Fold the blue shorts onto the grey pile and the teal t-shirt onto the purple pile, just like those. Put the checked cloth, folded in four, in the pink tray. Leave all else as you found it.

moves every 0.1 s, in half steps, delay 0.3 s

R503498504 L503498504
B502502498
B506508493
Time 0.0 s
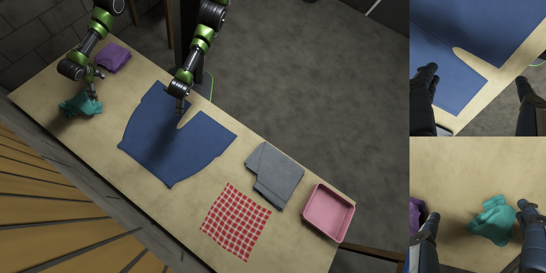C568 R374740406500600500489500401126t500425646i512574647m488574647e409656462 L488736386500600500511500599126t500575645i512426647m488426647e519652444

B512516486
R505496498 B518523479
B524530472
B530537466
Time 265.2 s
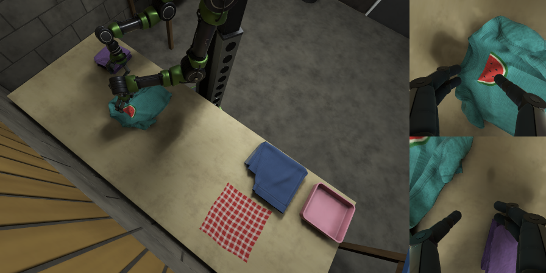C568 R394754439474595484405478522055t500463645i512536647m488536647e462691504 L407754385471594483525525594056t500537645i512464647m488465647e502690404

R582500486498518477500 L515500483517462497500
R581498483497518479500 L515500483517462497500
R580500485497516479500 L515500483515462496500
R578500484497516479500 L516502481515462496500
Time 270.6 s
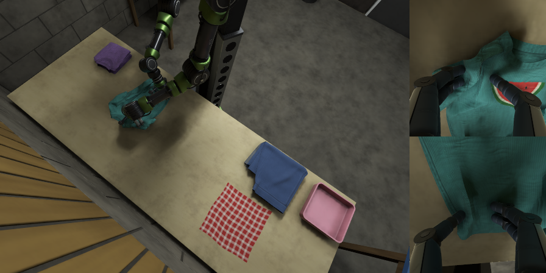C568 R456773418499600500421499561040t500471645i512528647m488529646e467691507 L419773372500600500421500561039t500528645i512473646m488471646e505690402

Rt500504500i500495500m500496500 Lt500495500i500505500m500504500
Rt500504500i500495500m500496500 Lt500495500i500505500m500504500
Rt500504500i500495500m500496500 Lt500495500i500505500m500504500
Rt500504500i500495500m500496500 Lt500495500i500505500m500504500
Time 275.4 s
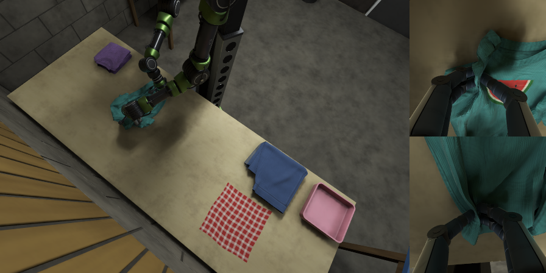C568 R455772418499600501421499561002t500488645i512506647m488508646e467691507 L419772372499600501421499561002t500511646i512492647m488492646e505690402

R474444527504500511500 L472442522504500511500
R471444528504500511500t500524487 L471446524504500511500m500518491
R469446528503500512500 L471446524504500511500
R469446528504498511500 L470446526504500511500
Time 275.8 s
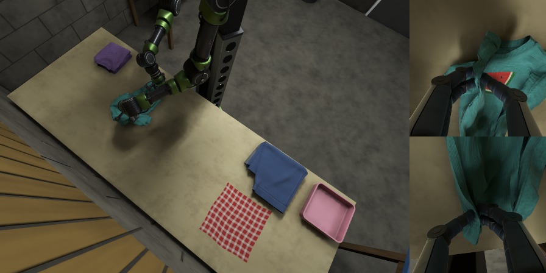C568 R451763422495600503421494561002t500488645i512506647m488508646e468691511 L414763375494600503421493561002t500511646i512492647m488492646e506690403

R469448528503498512500 L470446526503500512500
R469446528503500512500 L470446526503500512500
R471448528503500512500 L470446526503498512500
R469446528503500512500 L468444525501498512500
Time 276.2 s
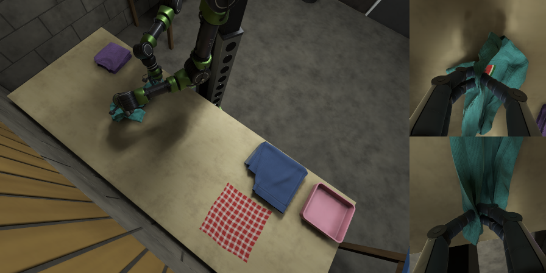C568 R445753427488599505421487560002t500488645i512506647m488508646e470691515 L409754379488599505421487560002t500511646i512492647m488492646e507690404

R470446526501498512500 L468444525501498512500
R470444526501498512500 L470444526500498513500
R472444527500498513500 L471446524500498513500
R470444526500498513500 L472446527499498513500
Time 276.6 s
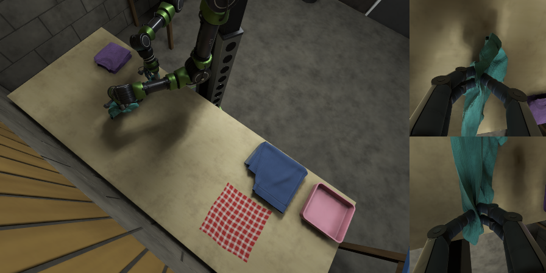C568 R440744431480598506422481560002t500488645i512506647m488508646e471690518 L403744384481598506422481560002t500511646i512492647m488493646e507690404

R470446526500498513500 L470444526499498513500
R470446526500498513500 L470444526499498513500
R470446526500498513500 L470444526500498513500
R472446527501498512500 L470444526500498513500
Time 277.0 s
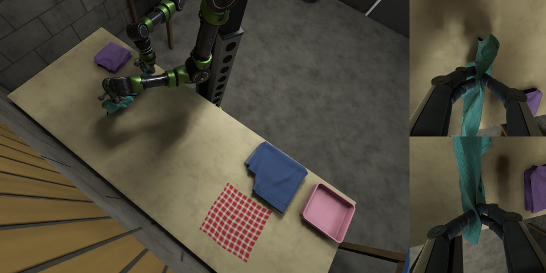C568 R434734436473596505423475559002t500489645i512506647m488508647e473690520 L397734388473596505423475559002t500511646i512492647m488493646e507690405

R470446526499498511500 L470444526500498513500
R469446528499498513500 L470446526499498513500
R469446528499498513500 L469446528499498513500
R469446528499498513500 L468446529499498513500
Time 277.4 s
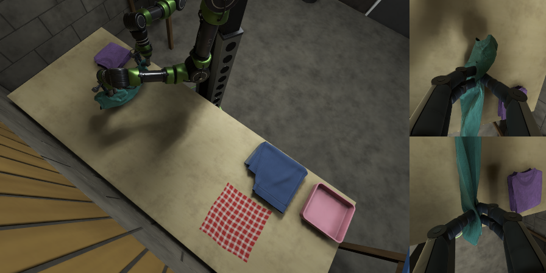C568 R429726440467594505424470558001t500489645i512506647m488508647e474690521 L392726392467594505424470558002t500511646i512492647m488493646e506690405

R469448528499496513500 L468446529499496513500
R468448527499496513500 L468448527499496513500
R468448527499496513500 L468446527499496513500
R468448527499498513500 L468446527499498513500
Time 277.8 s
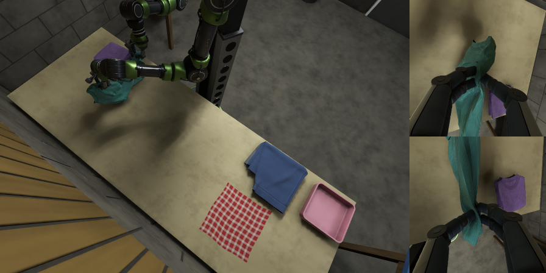C568 R422715445459591503426465557001t500489645i512506647m488508647e476690521 L385715397459591503426465557002t500511646i512492647m488493646e503690405

R469448528500498513500 L469448528499498513500
R476456524499498511500 L476456524498498510500
R481466517500498509500 L481466517498498508500
R490480511 L490480511
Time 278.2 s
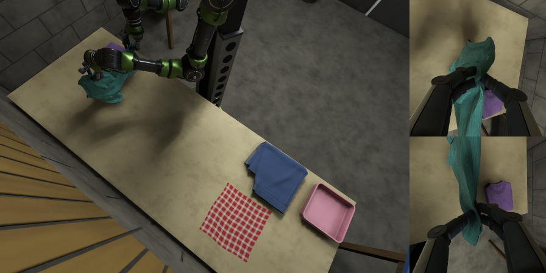C568 R416706450453588501427460556001t500489645i512506647m488508647e476690520 L379706402452588501427460556002t500511646i512492647m488493646e500689406

hold
hold
hold
hold
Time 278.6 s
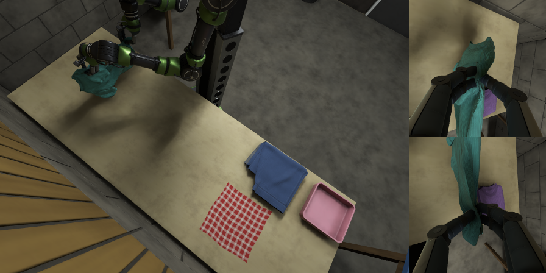C568 R413702452449586500428458555001t500489645i512506647m488508647e476690519 L376702404450586500428458555002t500511646i512492647m488493646e498689406

hold
hold
R503498499
hold
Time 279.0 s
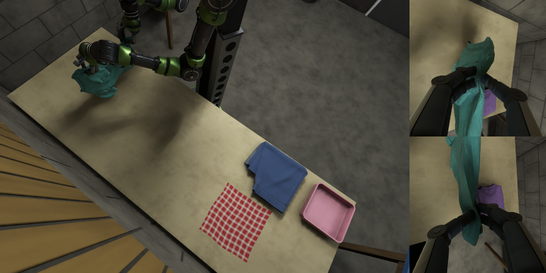C568 R413701452449586500428458555001t500489645i512506647m488508647e476690519 L376702404449586500428458555002t500511646i512492647m488493646e498689406

hold
hold
hold
hold
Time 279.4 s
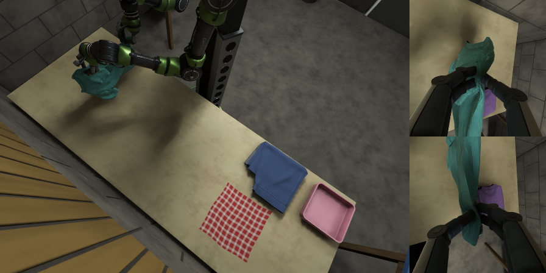C568 R413701452449586500428458555001t500489645i512506647m488508647e476690519 L376702404450586500428458555002t500511646i512492647m488493646e498689406

hold
hold
hold
hold
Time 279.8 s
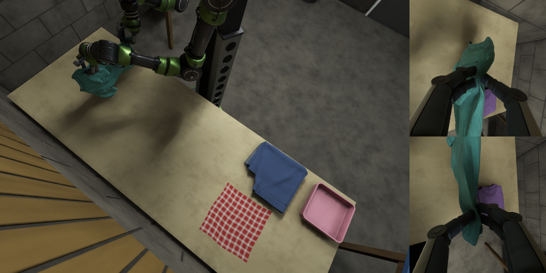C568 R413701452449586500428458555001t500489645i512506647m488508647e476690519 L376702404450586500428458555002t500511646i512492647m488493646e498689406

hold
hold
hold
hold
